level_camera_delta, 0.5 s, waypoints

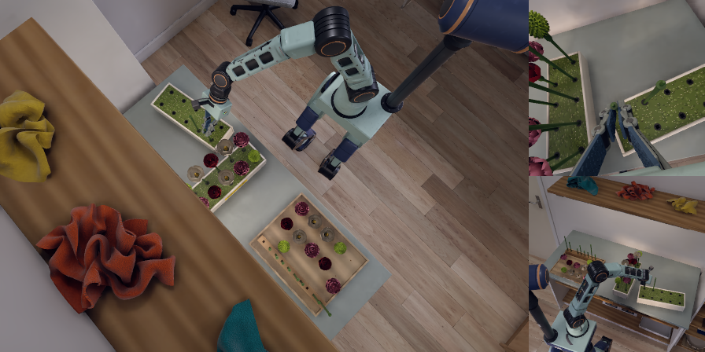R -225 1083 381, -36 87 -35, -70 0 72, 7. Base. Camera 1260, 0 98 18, 100 0 0

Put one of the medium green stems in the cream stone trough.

R500524501500500500515 B500500499
